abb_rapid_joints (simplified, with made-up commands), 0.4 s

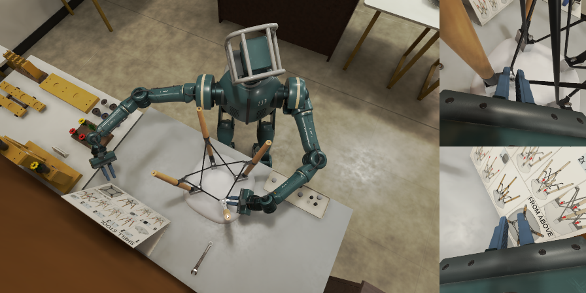R joints 51 86 -49 54 -50 65 -100, 470 -659 886, 70 29 -66, 66 -62 43, 18. L joints 74 19 -75 69 -58 59 -62, 532 -68 858, -11 -84 -53, -99 12 2, 12. Torso joints 259. Base. Camera 751 -20 2003, -40 -9 -91, -9 99 -6
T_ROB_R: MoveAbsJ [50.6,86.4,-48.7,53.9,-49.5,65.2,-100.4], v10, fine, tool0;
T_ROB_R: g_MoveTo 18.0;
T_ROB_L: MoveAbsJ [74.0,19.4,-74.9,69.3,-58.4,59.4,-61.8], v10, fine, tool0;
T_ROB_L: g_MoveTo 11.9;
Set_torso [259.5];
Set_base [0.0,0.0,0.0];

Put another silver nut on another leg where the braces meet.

T_ROB_L: MoveAbsJ [73.1,16.1,-76.0,67.6,-60.1,57.0,-61.8], v80, fine, tool0;
T_ROB_L: g_MoveTo 0.0;
Set_base [-0.2,0.1,0.0];
